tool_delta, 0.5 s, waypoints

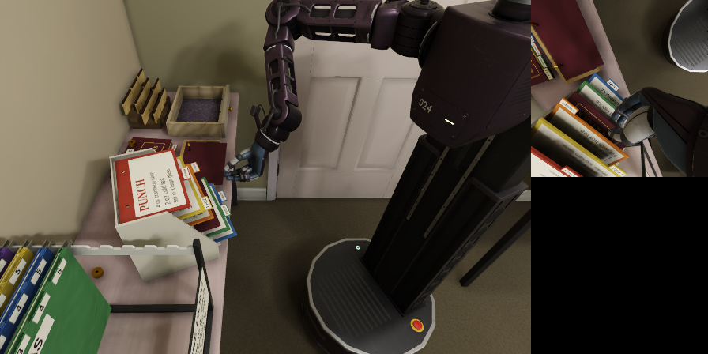R -79 554 572, -87 24 -43, 22 97 11, 12, tips 12 27 104, 20 52 106, 5 51 105, -8 33 55, -18 33 50. Base. Camera 1466, 2 70 71, 100 -3 0

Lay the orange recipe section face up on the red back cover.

R498506565483500500499t500500500i500500500m500500500r500500500l500500500
